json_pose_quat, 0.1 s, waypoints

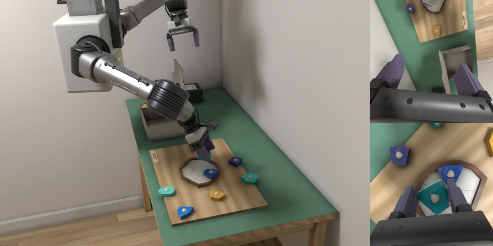R 445 -216 97, 47 -16 -87, -32 -95 0, 56. L 369 10 455, 13 -24 -96, -96 20 -18, 94. Base. Camera 437 -1509 877, -5 89 -45, 100 3 -5
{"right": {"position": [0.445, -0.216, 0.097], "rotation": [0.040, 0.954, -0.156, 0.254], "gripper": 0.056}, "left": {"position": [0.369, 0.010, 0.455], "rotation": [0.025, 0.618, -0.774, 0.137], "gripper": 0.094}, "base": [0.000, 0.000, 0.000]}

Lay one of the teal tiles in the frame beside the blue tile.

{"right": {"position": [0.439, -0.244, 0.089], "rotation": [0.007, 0.966, -0.035, 0.257], "gripper": 0.048}, "left": {"position": [0.368, 0.010, 0.455]}}
